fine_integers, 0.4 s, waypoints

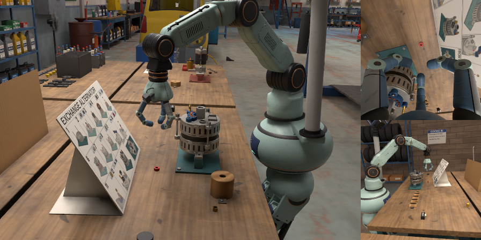R 469 379 156, 0 -1 -100, 71 -71 0, 32, tips 0 -28 134, 19 11 132, -19 11 132. Base. Camera 358 1418 536, 4 -95 -32, -100 -5 3
46915,37940,15603,28982,11984,-15,3191,0,-2798,13402,1889,1096,13205,-1911,1098,13196,0,0,0

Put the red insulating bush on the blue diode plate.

47133,38188,2926,27680,14998,6,3041,0,-2332,13175,2041,1170,13274,-2012,1172,13314,-1,1,0
